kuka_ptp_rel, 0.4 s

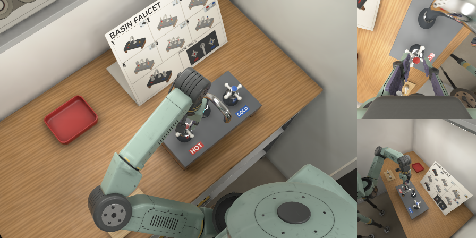R joints -53 113 54 119 51 106 159, 532 -89 169, 0 0 -100, -86 -52 0, 33. Torso joints 578. Base. Camera 222 269 1328, 27 -28 -92, -64 -77 5

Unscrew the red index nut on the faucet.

PTP_REL {A1 -0.59, A2 -0.69, A3 1.27, A4 1.79, A5 0.98, A6 -1.49, A7 -0.04}
